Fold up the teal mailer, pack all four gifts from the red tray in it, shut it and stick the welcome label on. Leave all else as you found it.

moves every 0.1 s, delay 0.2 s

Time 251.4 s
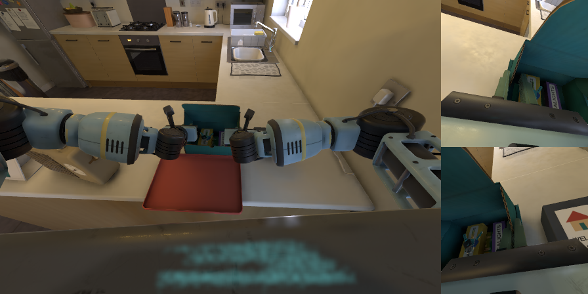C549 R520602365506547588600500493002e590556309 L467601368503547588600497498020e399542298 E497549

L501488478498501503500
L492485472495501502500e487482491
L478489476490500501500e477478484
L468492487484502503500e472475478
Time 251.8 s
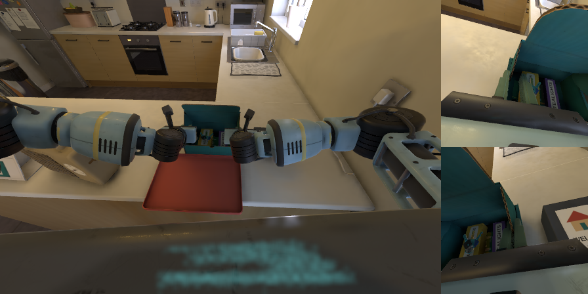C549 R520602365506548588600501493002e590556309 L466597360503550586600499497020e396538296 E497549

L465493497481505506503e475472477
L472487508484513511500e485467480
L485480516488521516506
L494475521491525518500
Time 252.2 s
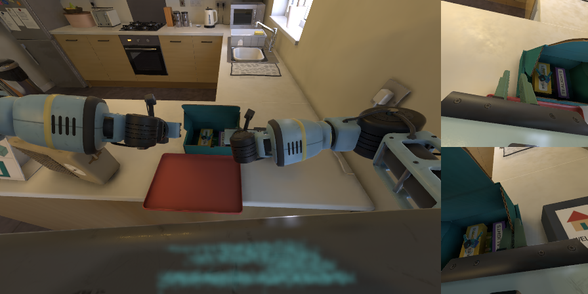C549 R520602365506548588600501493002e591556309 L453593358505569572599507487020e386526287 E497549

L497476520493525517500e513469497
L498477519494525516500e515472499
L499476519494525517500e516479502
L501478519493525517508
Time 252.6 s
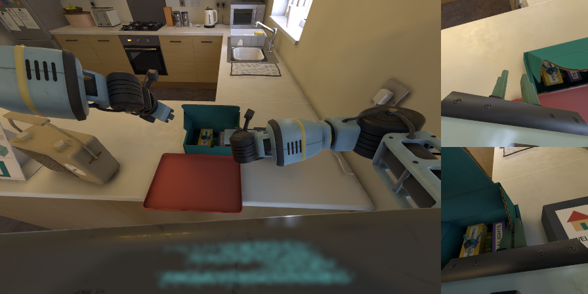C549 R520602365506548588600501493002e591556309 L451582366512578562583527451026e390512285 E497549

L509477517493526518500
L518480514493527519508
L531482510493529519500
L540485507493529519508
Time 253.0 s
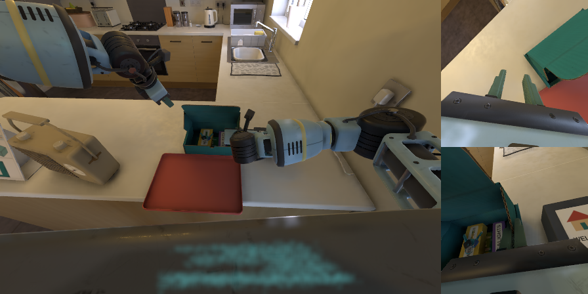C549 R520602364506548588600501493002e591556309 L456572373511587549549538422042e400509289 E497549

L546486505493529520500
L546489504493527519505
L545493501495518512500
L543499497498507505505
